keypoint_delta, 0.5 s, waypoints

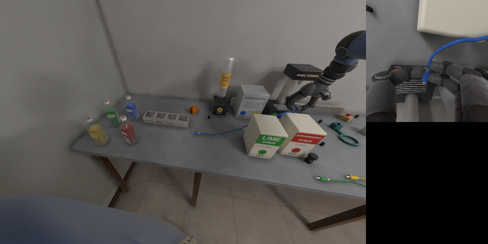R 649 413 599, -16 98 14, -98 -17 9, 8, tips 0 -16 158, 15 14 160, -15 14 161. Base. Head 35 40. Camera 568, 0 65 76, 100 1 0

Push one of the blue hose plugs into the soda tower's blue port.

R536598506493499501507501499t500503499i500498499m500496498 B500500500
